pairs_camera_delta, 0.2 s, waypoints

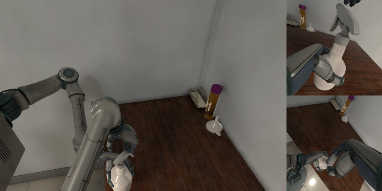R -90 186 684, -33 80 50, 81 -4 59, 46, tips 15 17 122, 21 78 123, 3 78 123, -13 78 120, -27 80 107. L -85 344 779, 38 90 -21, -89 30 -34, 76, tips 15 0 122, 22 -91 122, 4 -93 124, -12 -93 121, -27 -89 104. Camera 868, -1 -78 -63

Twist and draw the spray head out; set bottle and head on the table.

R: position x=+1 y=+1 z=+1 rotation rx=-0.5 ry=+1.6 rz=+1.3 grip=-1 thumb thumb_x=+0 thumb_y=+1 thumb_z=+0 index index_x=+0 index_y=-1 index_z=+0 ring ring_x=+0 ring_y=+0 ring_z=+0 little little_x=+0 little_y=+0 little_z=+0 | L: position x=+0 y=+0 z=-1 grip=-15 thumb thumb_x=-4 thumb_y=-43 thumb_z=-8 index index_x=-2 index_y=+17 index_z=+1 middle middle_x=+2 middle_y=+23 middle_z=-3 ring ring_x=+1 ring_y=+8 ring_z=+1 little little_x=+1 little_y=+3 little_z=+1
